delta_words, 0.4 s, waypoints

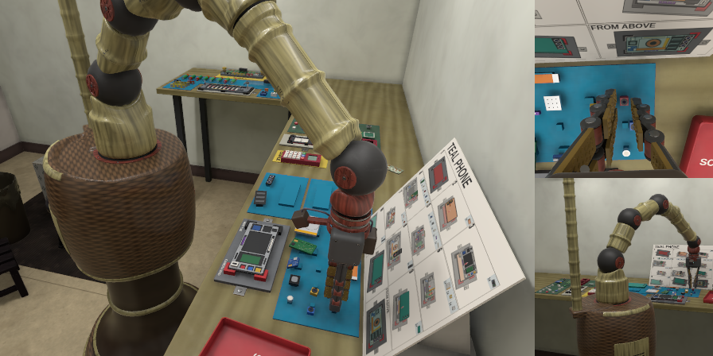R 139 535 469, 0 100 0, -23 0 -97, 18. Camera 577, 1 51 86, 100 -2 0

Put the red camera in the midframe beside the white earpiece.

R right 1 down 14 near 1 tipaway 0
